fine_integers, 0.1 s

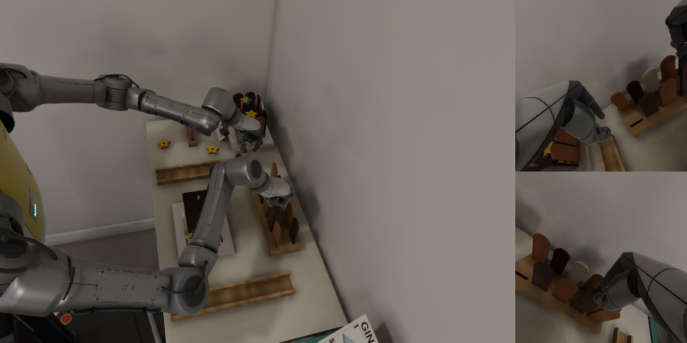R 726 -68 167, 1 0 -100, 98 -21 0, 0, tips 17 43 134, 18 58 135, 7 48 68, -11 46 60. L 746 159 193, 0 0 -100, -98 20 0, 9, tips 16 -33 135, 16 -69 136, 7 -47 80, -11 -44 71. Base. Camera 314 -623 1105, 34 56 -75, 90 -44 8
72636,-6774,16657,24375,19777,72,0,1733,4297,13372,1765,5831,13499,698,4833,6807,-1105,4586,6031,74580,15871,19308,-19805,24354,-26,891,1558,-3277,13461,1646,-6886,13577,715,-4691,8002,-1069,-4375,7136,0,0,0

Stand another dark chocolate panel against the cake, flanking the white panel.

70875,-7573,18751,24401,19779,19,0,2103,7557,11749,2445,2728,11745,695,4842,6763,-1103,4700,6026,74728,13486,18876,-19804,24339,-22,888,1516,-3271,13459,1581,-6859,13580,710,-4694,8015,-1071,-4373,7145,-10,-10,-3
